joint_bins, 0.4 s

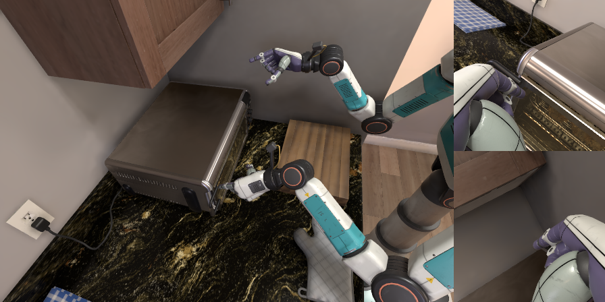R joints 23 10 -6 123 5 -61 78, 596 -149 370, 72 62 -32, 69 -69 21, 65, tips 15 -10 122, 16 103 119, 6 36 87, -9 31 79, -18 32 71. L joints 23 26 -31 108 -2 -67 114, 605 142 156, 61 -53 -59, -58 -81 11, 65, tips 15 10 122, 16 -103 119, 6 -36 87, -9 -31 78, -18 -32 70. Torso joints 572. Camera 422 559 792, 29 -61 -74, -94 -33 -9

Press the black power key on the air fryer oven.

128 128 128 128 128 128 128 178 128 128 128 128 128 128 128 128 128 128 128 128 128 128 128 121 127 122 138 122 128 129 177 128 128 128 128 128 128 128 128 128 128 128 128 128 128 128 128
